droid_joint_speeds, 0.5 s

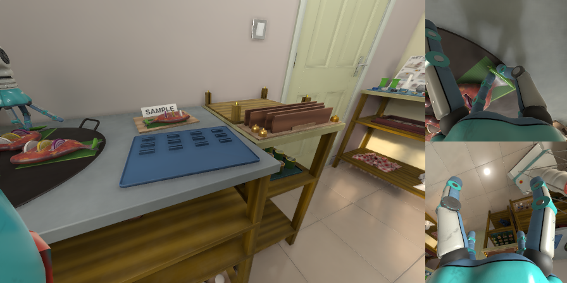R joints 66 98 -28 123 121 -110 -38, 301 -379 313, 0 0 -100, 0 100 0, 126, tips 0 -73 123, 72 0 123, 0 72 123, -72 0 123. L joints 3 91 -47 25 -46 73 -4, 122 869 23, 0 0 -100, 38 93 0, 8, tips 0 10 124, 96 0 108, 0 -11 125, -94 0 111. Torso joints 420. Base. Head 40 27. Camera 147 59 222, 68 57 -45, 64 -77 0

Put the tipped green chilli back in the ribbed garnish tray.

[0.00, 0.00, 0.00, 0.00, 0.00, 0.00, 0.00, 0.00, 0.000, 0.000, 0.000, 0.000, 0.000, 0.000, 0.000, 0.000, 0.000, 0.000, 0.000, 0.000, -0.13, 0.13, 0.04, 0.17, 0.10, -0.02, 0.05, 1.00, 0.000, -0.011, -0.012, -0.013, 0.000, 0.012, 0.000, 0.016, -0.014, 0.017, 0.000, 0.014, 0.000, 0.000, 0.000, 0.000, 0.00, 0.00]
